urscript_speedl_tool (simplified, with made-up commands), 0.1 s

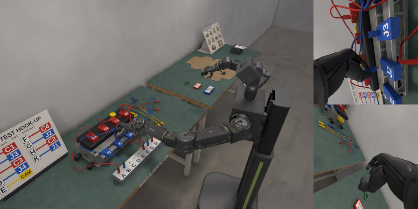R 392 901 1650, -23 95 22, -96 -26 7, 14, tips 14 21 91, 14 58 91, 5 36 62, -8 34 55, -18 33 50. L -241 983 1062, -73 61 -32, 44 5 -90, 4, tips 13 -27 104, 13 -49 105, 5 -37 53, -8 -36 47, -18 -35 43. Base. Camera 1137, 0 58 82, 100 -1 0

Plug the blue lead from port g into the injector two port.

right: speedl(in_tool([0.000, 0.000, 0.000, 0.00, 0.00, 0.00]), a=5)
right: rq_move(211)
right: set_thumb([0.000, 0.000, 0.000])
right: set_index([0.000, 0.000, 0.000])
right: set_middle([0.000, 0.000, 0.000])
right: set_ring([0.000, 0.000, 0.000])
right: set_little([0.000, 0.000, 0.000])
left: speedl(in_tool([0.021, 0.004, 0.003, 0.05, -0.25, -0.04]), a=5)
left: rq_move(255)
left: set_thumb([0.000, 0.000, 0.000])
left: set_index([0.000, 0.000, 0.000])
left: set_middle([0.000, 0.000, 0.000])
left: set_ring([0.000, 0.000, 0.000])
left: set_little([0.000, 0.000, 0.000])
set_base([0.000, 0.000, 0.00])
